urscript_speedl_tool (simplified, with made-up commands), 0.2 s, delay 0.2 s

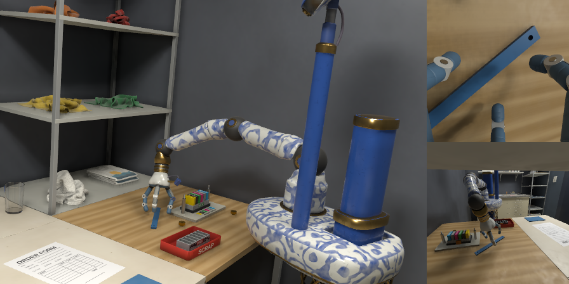R -164 640 1758, -1 94 -35, -89 -17 -43, 86, tips 0 -56 147, 42 24 146, -42 24 147. Base. Camera 687, 2 19 98, 99 -10 0

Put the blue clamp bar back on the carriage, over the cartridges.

speedl(in_tool([0.000, -0.003, 0.002, 0.00, 0.00, 0.00]), a=5)
rq_move(101)
set_thumb([0.000, 0.003, 0.000])
set_index([0.000, 0.000, 0.000])
set_middle([0.000, 0.000, 0.000])
set_base([0.000, 0.000, 0.00])
